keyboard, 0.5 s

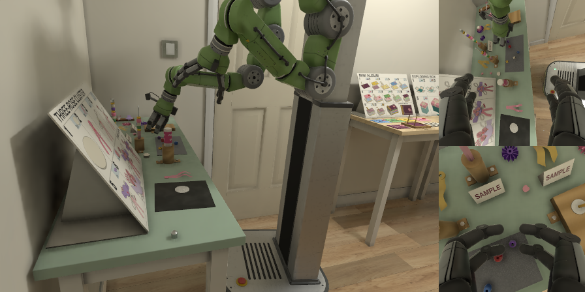R -260 340 1129, -41 91 4, 11 0 99, 22, tips 18 -19 130, 18 19 130, -18 19 130, -18 -19 130. L -61 124 890, -41 82 41, 91 34 23, 126, tips 18 74 147, 18 -74 147, -18 -74 147, -18 74 147. Base. Camera 378, 1 33 94, 100 -4 0

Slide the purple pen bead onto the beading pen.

R> f26 w1 e1 x1
